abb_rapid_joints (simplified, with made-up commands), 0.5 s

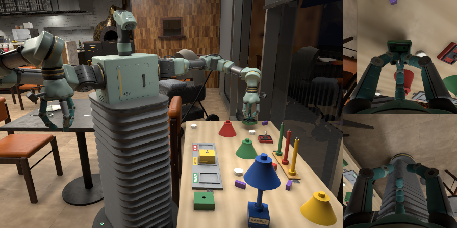R joints 127 73 -103 120 -117 131 -7, 354 -378 289, 0 0 -100, -99 -13 0, 33, tips 0 -25 147, 21 13 147, -21 12 147. L joints 90 98 -102 94 -119 93 -19, 293 631 74, 0 0 -100, 97 22 0, 6, tips 0 11 146, 10 -5 148, -10 -5 148. Torso joints 331. Base. Camera 1144 -496 559, -79 53 -32, 57 82 -3
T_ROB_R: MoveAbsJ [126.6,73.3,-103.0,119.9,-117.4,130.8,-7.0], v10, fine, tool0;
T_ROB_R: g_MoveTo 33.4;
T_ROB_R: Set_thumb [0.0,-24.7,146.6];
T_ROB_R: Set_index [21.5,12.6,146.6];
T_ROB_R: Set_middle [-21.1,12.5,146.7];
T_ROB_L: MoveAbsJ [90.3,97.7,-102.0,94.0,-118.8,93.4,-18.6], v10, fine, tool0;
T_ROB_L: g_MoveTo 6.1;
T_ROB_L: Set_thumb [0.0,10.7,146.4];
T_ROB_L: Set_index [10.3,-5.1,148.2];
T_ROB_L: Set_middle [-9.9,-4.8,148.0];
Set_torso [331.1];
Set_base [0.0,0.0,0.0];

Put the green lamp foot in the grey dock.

T_ROB_R: g_MoveTo 33.3;
T_ROB_R: Set_thumb [0.0,-25.4,146.7];
T_ROB_R: Set_index [21.4,12.5,146.6];
T_ROB_R: Set_middle [-21.0,12.4,146.7];
T_ROB_L: MoveAbsJ [90.5,89.7,-93.3,109.3,-124.0,105.5,-6.7], v300, fine, tool0;
T_ROB_L: g_MoveTo 0.0;
T_ROB_L: Set_thumb [0.0,8.3,145.2];
T_ROB_L: Set_index [1.3,-1.4,144.3];
T_ROB_L: Set_middle [-1.0,-2.1,144.1];
